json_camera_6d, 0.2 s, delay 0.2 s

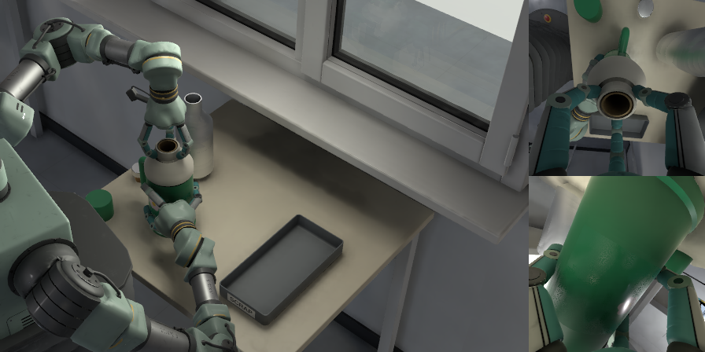R -242 45 1994, -40 -50 77, -92 26 -30, 102, tips 0 -83 143, 30 37 148, -31 34 147. L -216 -62 1899, -3 72 69, 3 -69 73, 49, tips 0 33 146, 28 -17 146, -28 -16 146. Base. Camera 1509, 3 -72 -69
{"right": {"position": [-0.242, 0.045, 1.994], "rotation": [0.052, 0.824, 0.564, -0.917, 0.264, -0.301], "gripper": 0.102, "thumb": [0.000, -0.083, 0.143], "index": [0.030, 0.037, 0.148], "middle": [-0.031, 0.034, 0.147]}, "left": {"position": [-0.216, -0.062, 1.899], "rotation": [-0.999, -0.043, 0.007, 0.035, -0.688, 0.725], "gripper": 0.049, "thumb": [0.000, 0.033, 0.146], "index": [0.028, -0.017, 0.146], "middle": [-0.028, -0.016, 0.146]}, "base": [0.000, 0.000, 0.000]}

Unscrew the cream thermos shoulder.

{"right": {"position": [-0.243, 0.049, 1.995], "rotation": [0.042, 0.825, 0.563, -0.917, 0.255, -0.305], "gripper": 0.087, "thumb": [-0.003, -0.029, 0.147], "index": [0.029, -0.007, 0.142], "middle": [-0.010, -0.012, 0.131]}, "left": {"position": [-0.217, -0.063, 1.898], "rotation": [-0.866, 0.329, -0.377, -0.500, -0.604, 0.621], "gripper": 0.052, "thumb": [0.000, 0.035, 0.146], "index": [0.031, -0.018, 0.146], "middle": [-0.030, -0.017, 0.146]}, "base": [0.000, 0.000, 0.000]}
